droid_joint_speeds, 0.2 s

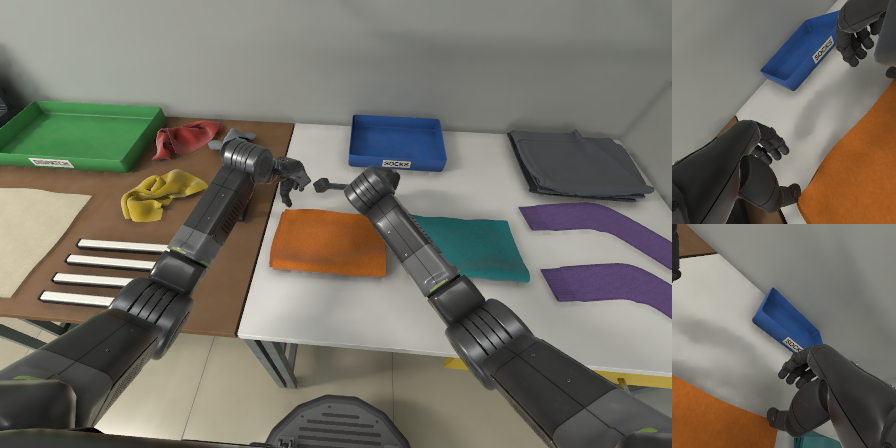R joints 38 -1 -38 72 162 72 -133, 605 -55 855, 18 -14 -97, 97 -15 20, 42, tips 15 18 124, 21 75 126, 4 75 125, -13 76 121, -28 78 109. L joints 38 13 -25 74 25 -66 2, 605 150 854, 2 -1 -100, -95 31 -3, 42, tips 15 -18 125, 21 -75 125, 4 -75 125, -13 -76 122, -27 -78 109. Torso joints 353. Base. Head 4 52. Camera 72 6 1437, 61 4 -79, 7 -100 0

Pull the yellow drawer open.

[-0.09, 0.17, -0.07, 0.33, -0.19, -0.14, 0.09, 0.57, 0.000, 0.000, 0.000, 0.000, 0.000, 0.000, 0.000, 0.000, 0.000, 0.000, 0.000, 0.000, 0.000, 0.000, 0.000, -0.12, 0.09, 0.08, 0.32, -0.04, 0.16, 0.06, 0.56, 0.000, 0.000, 0.000, 0.000, 0.000, 0.000, 0.000, 0.000, 0.000, 0.000, 0.000, 0.000, 0.000, 0.000, 0.000, 0.002, 0.000, 0.000, 0.00, 0.00, 0.00]
